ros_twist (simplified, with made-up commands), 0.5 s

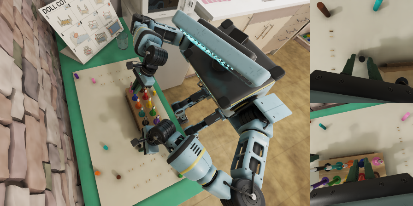R 525 -100 136, 48 3 -88, 8 -100 1, 15. L 582 143 37, 37 -10 -93, -26 -97 0, 33. Base. Camera 640 279 719, -27 -41 -87, -91 39 10

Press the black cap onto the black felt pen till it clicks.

right_twist: {linear: {x: 0.000, y: 0.000, z: 0.000}, angular: {x: 0.00, y: -0.01, z: 0.00}}
right_gripper: {position: 0.033}
left_twist: {linear: {x: 0.000, y: 0.000, z: 0.000}, angular: {x: 0.00, y: 0.00, z: 0.00}}
left_gripper: {position: 0.000}
cmd_vel: {linear: {x: 0.000, y: 0.000}, angular: {z: 0.000}}
